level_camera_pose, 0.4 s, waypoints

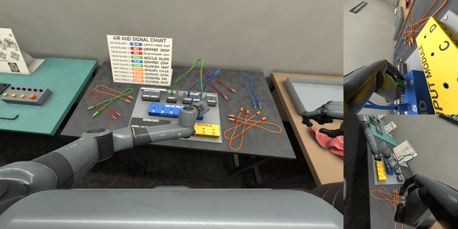R 474 403 206, 1 100 1, -64 0 77, 10, tips 17 28 108, 26 65 109, 6 43 75, -13 40 66. L 146 637 444, -12 80 59, -92 13 -37, 3, tips 17 -42 120, 26 -70 126, 6 -53 121, -16 -83 121. Base. Head 0 57. Camera 714, 0 84 54, 100 0 0
R619601301501600501436500577010t500500500i500500500m500500500r500500500 L536659361488580559408513463003t500500500i500500500m500500500r500500500 B500500500 E500500

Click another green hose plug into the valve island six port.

R619601302501600501436499577010t501501500r500501500 L538656359488580559408513464024t500513502i500502499m500485503r500498500
